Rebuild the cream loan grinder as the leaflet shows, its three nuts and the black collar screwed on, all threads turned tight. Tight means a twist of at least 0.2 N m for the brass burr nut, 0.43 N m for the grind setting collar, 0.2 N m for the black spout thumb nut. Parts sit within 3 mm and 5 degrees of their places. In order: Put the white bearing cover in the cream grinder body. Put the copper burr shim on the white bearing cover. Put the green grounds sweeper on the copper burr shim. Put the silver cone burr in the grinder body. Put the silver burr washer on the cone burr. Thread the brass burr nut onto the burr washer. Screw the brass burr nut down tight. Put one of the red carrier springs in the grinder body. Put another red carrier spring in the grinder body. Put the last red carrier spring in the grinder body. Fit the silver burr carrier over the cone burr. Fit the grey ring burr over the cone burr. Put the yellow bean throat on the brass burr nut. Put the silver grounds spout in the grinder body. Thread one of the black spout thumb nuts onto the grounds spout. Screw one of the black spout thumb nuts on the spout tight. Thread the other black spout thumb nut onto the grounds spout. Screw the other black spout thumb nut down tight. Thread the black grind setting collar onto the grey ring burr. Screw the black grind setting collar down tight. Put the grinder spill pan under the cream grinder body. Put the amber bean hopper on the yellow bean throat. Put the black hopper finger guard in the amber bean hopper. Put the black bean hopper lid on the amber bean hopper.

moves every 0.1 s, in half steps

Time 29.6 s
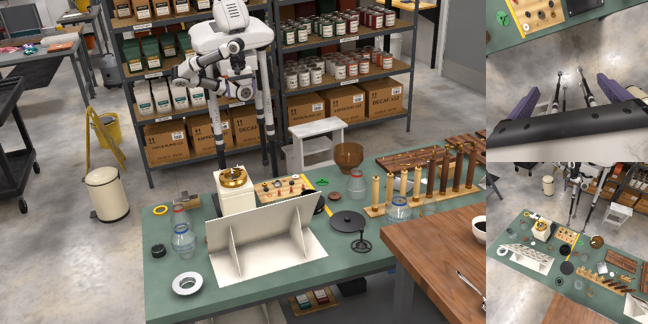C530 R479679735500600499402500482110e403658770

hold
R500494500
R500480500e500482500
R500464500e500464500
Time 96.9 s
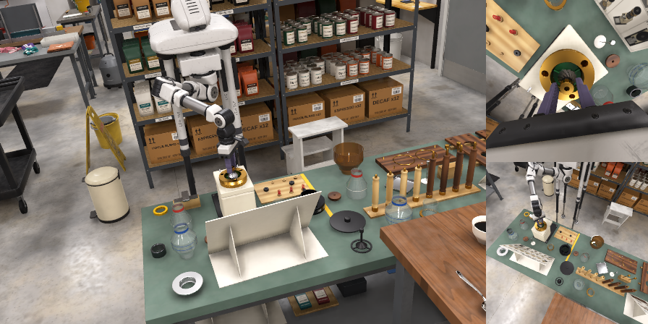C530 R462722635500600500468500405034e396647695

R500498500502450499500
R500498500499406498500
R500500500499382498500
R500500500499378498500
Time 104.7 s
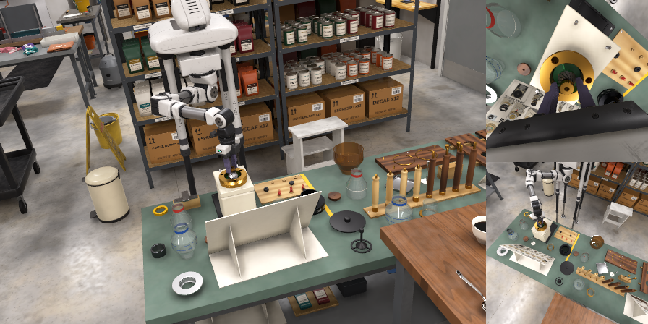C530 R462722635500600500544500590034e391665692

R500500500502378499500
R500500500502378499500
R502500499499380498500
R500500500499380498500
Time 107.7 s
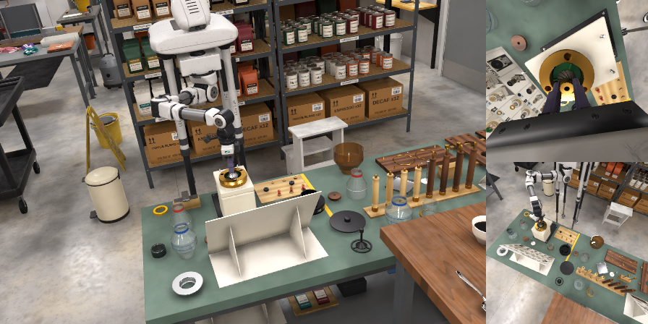C530 R462722635501600500514500599023e391667691

R500502500501620504500
R500502500501620502500
R500502500501622502500
R499502502501622502500
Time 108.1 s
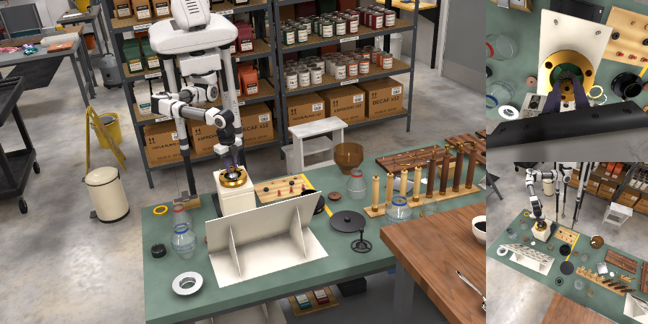C530 R462722635501600500586499552023e391664692

R499502502501622504500
R499502502501622504500
R501502502501622504500e506488500
R501502502501620504500
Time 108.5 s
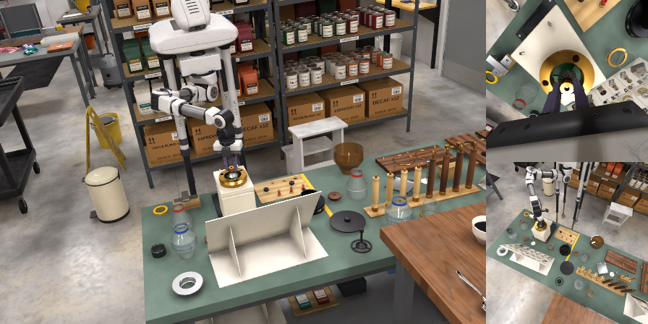C530 R462722635501600500594499466023e392660692

R501502502501620504500
R499502502501622504500
R499502502501622504500
R499502502501622504500
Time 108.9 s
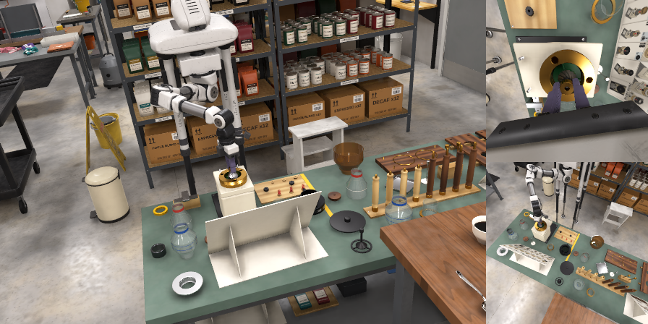C530 R462722635501600499534499406023e393655693

R501502502501620504500
R501502502501612504511
R501502502502572501500
R501502502502528501500
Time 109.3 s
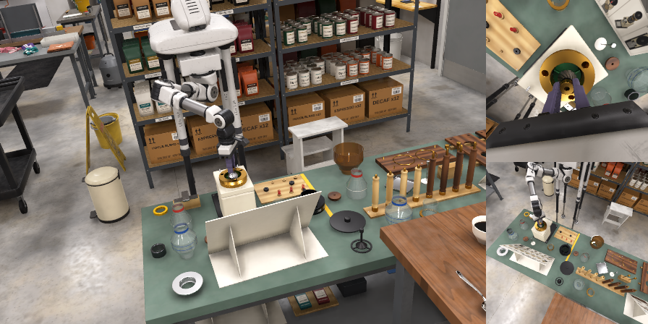C530 R462722635501600499470500405023e395650694

hold
hold
hold
R498498499500492500500
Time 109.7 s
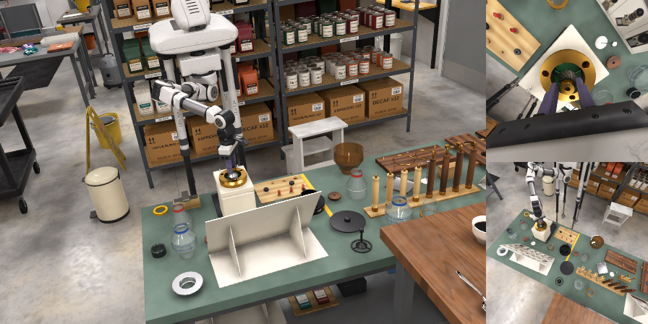C530 R462722635500600500470500404034e395650694

R499498498500452500500
R500498500499406498500
R500498500501382498500
R500498500501380498500
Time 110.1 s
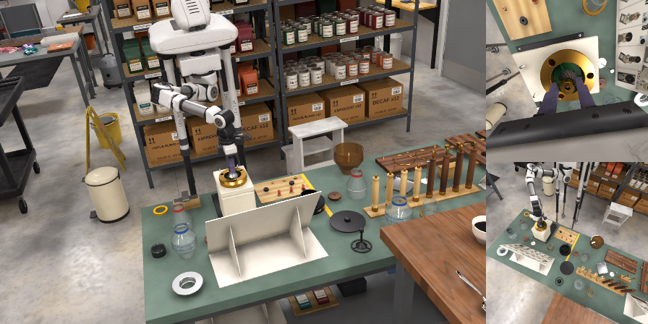C530 R462722635500600500536500407034e394654694

R500500500499380498500
R500500500499378498500
R500500500499378498500
R500500500499378498500
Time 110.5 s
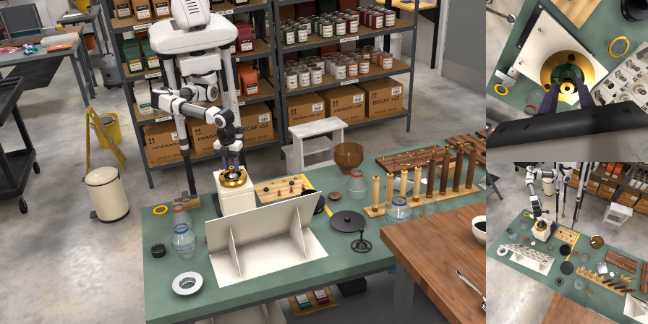C530 R462722635500600500595500469034e392659693

R500500500499378498500
R500500500500378500500
R500500500500380500500
R502500499501380498500
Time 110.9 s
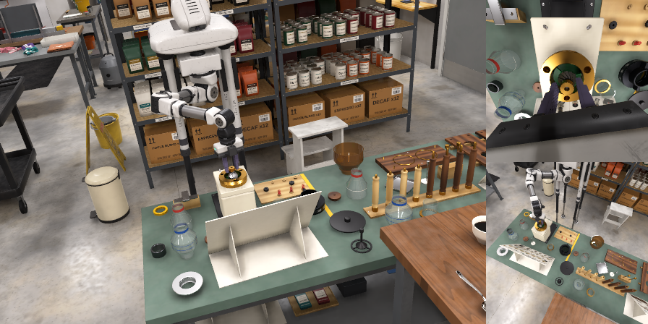C530 R462722635500600500585500553034e392662692

R500500500501378498500
R500502500501378498500
R500500500499378498500
R500500500499380498500
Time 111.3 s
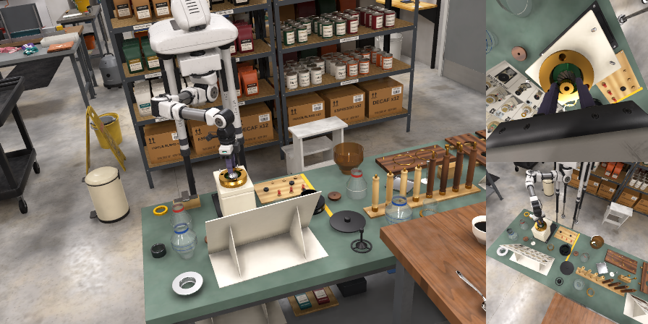C530 R462722635500600500512500599034e391666691

R500500500499380498500
R500500500500378500500
R500500500500378500500
R502500499502378499500
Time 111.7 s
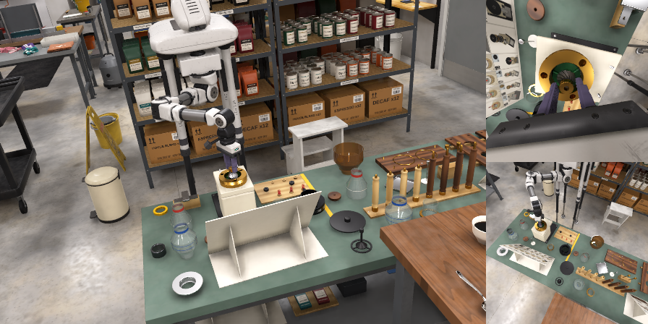C530 R462722635500600500431500572034e391669691

R500500500501378498500
R500500500501380498500
R500500500499380498500
R500500500500378500500
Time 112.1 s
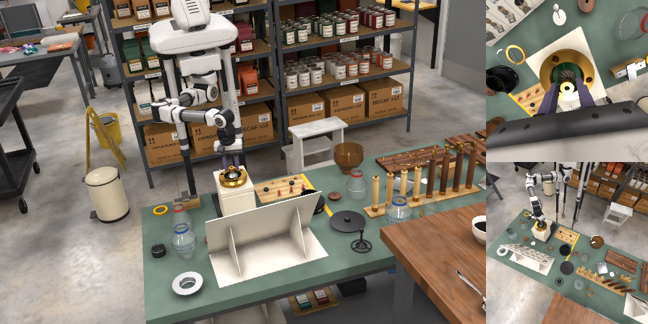C530 R462722635500600500400500492034e391671691

R500502500500378500500
R500502500501386498466
R500502500502428499500
R500502500500474500500
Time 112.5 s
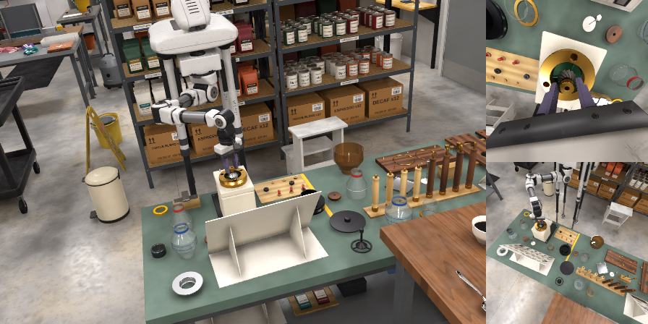C530 R462722635500600500425500433034e391673690

hold
R500500500500500500500
hold
hold
hold
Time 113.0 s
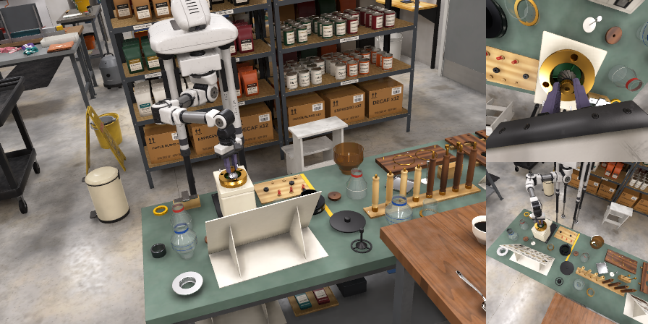C530 R462722635500600500426500433024e391673690

R500500500500548500500
R500500500500598500500e498502501
R500500500501620502500
R500500500499622502500
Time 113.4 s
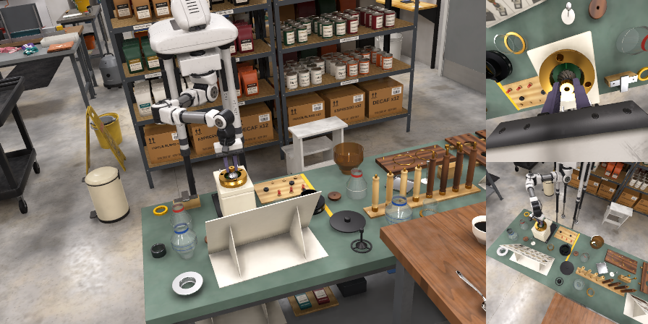C530 R462722635500600501400500494024e391673690

R500500500499622502500
R500500500499622502500
R500500500501622502500
R500500500501620502500
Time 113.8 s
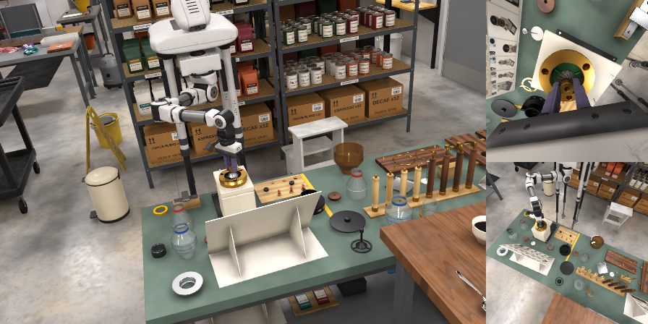C530 R462722635501600500432500574024e391670691

R500500500501620502500
R500500500501622504500
R500500500501622504500
R500500500501622502500
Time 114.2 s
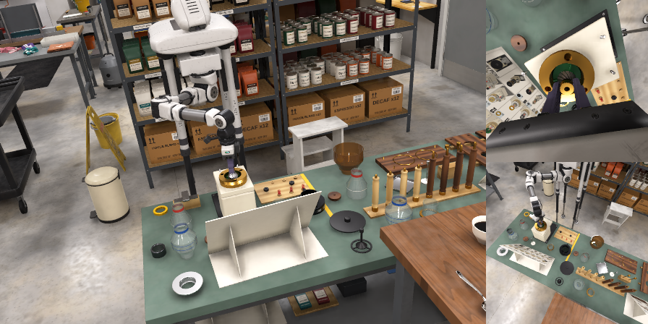C530 R462722635500600500514500599024e391668691

R500500500501622502500
R500500500501622502500
R500500500501620502500
R500500500501620502500
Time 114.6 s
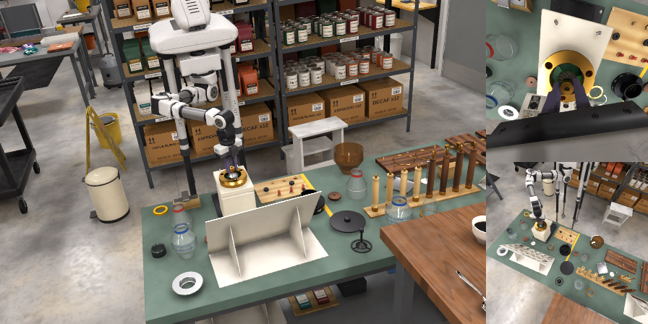C530 R462722635500600500585500552024e391664692

R500500500499622502500
R500500500499622502500
R500500500499622502500e504488501
R500500500501622502500
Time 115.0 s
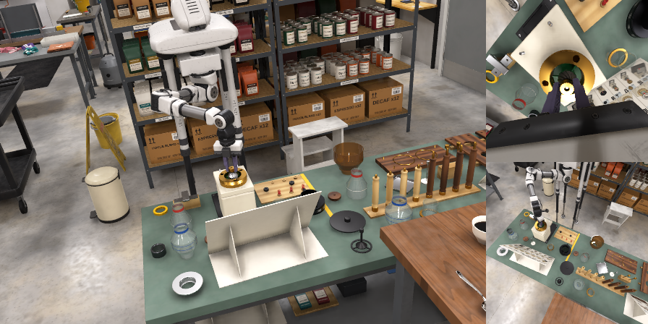C530 R462722635500600500594500467024e392661692

R500500500501622502500
R500500500501620504500
R501500502501620504500
R498500501501622502500
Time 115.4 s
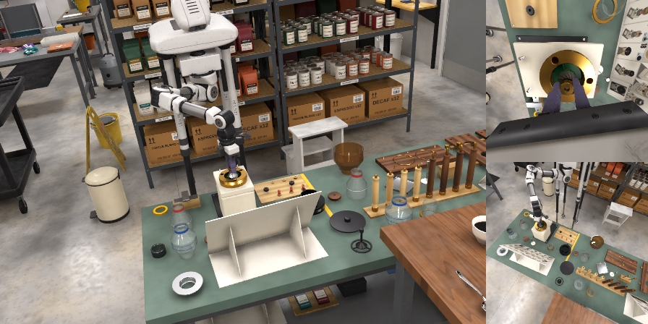C530 R462723635500600500535500406023e393656693

R498500501501622502500
R498500501501614504511
R498500501501572504500
R498500501501528502500
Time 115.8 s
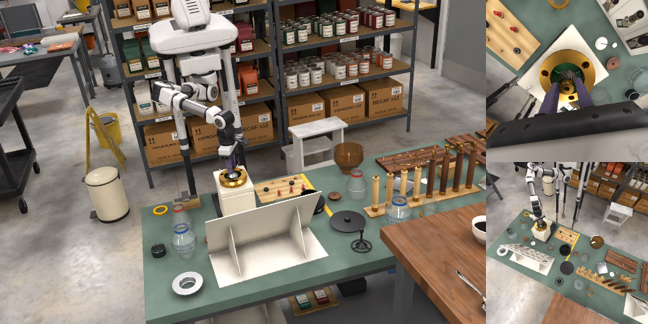C530 R462723635500600500470500404034e395652694

hold
R500500500500492500500
R500498500500450500500
R500498500500406500500
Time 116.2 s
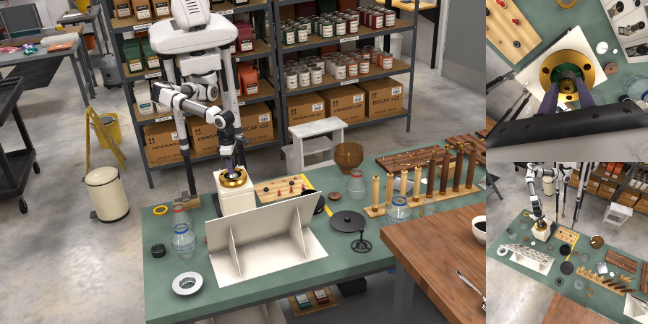C530 R462722635500600500493500400034e394652694

R500498500501384498500
R500500500501378498500
R500500500499378498500
R500500500499378498500
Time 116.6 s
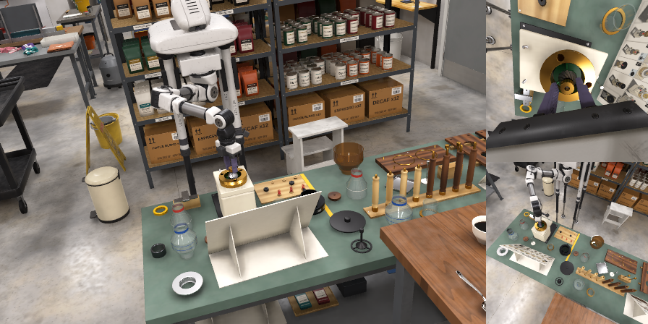C530 R462722635500600500573500431034e393657693

R500500500499378498500
R500500500499378498500
R500500500500380500500
R500500500500380500500
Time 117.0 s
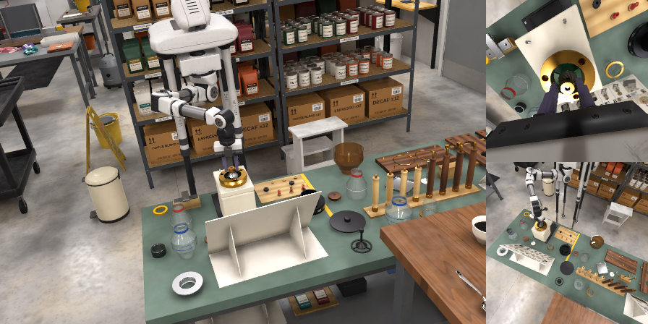C530 R462722635500600500599500512034e392661692

R502500499501378498500
R500500500501378498500
R500500500499378498500
R500500500499378498500
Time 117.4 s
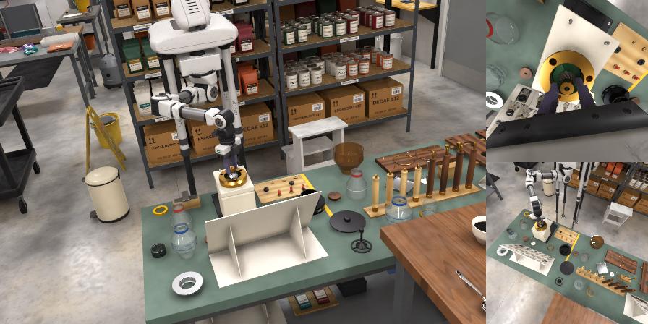C530 R462722635500600500553500585034e391665692

R500500500500380500500
R500500500502380499500
R502500499501378498500
R500500500501378498500
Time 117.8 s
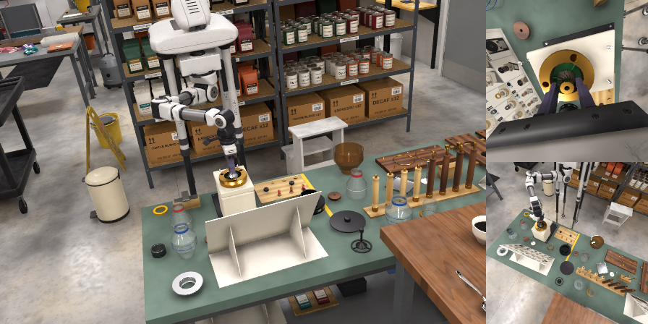C530 R462722635500600500468500595034e391668691

R500500500499378498500
R500500500499380498500
R500500500500380500500
R500500500502378499500
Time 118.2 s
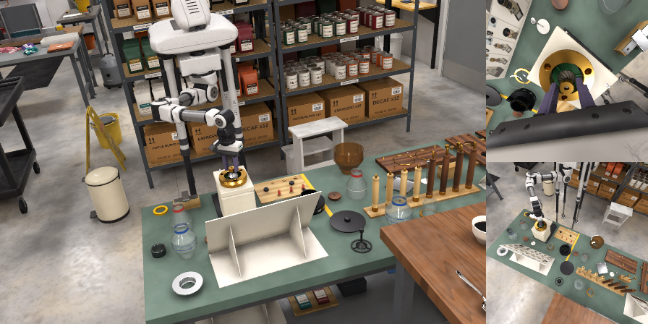C530 R462722635500600500407500536034e391670691

R502500499502378499500
R500502500501378498500
R500502500499378498500
R500502500499388498466
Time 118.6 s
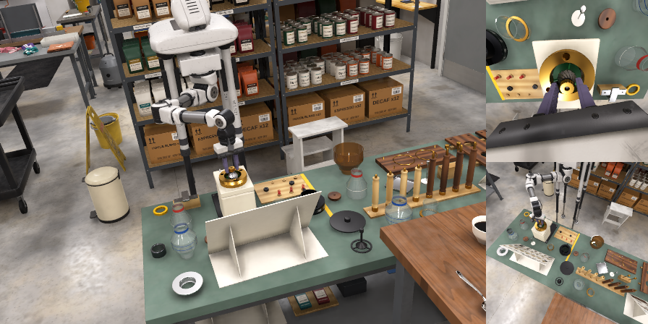C530 R462722635500600500413500450034e391672690

R500502500500428500500
hold
R500500500500496500500
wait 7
R502500501
hold
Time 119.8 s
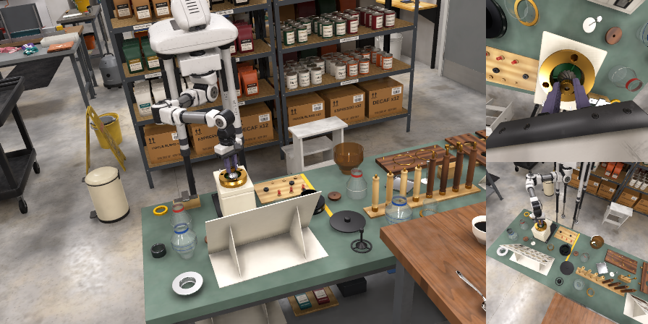C530 R462723635500600500426500433024e391673690

hold
R501500502500548500500e498504501
R501500502500598500500
R501500502501620502500
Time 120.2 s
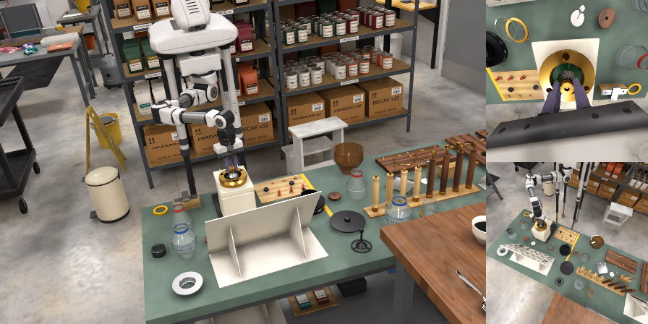C530 R462723635500600500404500472024e391673690

R502500501501622502500
R502500501501622502500
R502500501499622502500
R502500499499622502500
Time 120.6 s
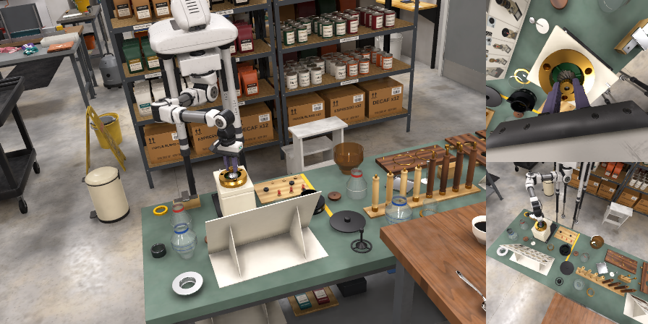C530 R462723635500600500417500556023e391671691

R500500500499622502500
R500500500499622502500
R501500502501622502500
R501500502501622502500
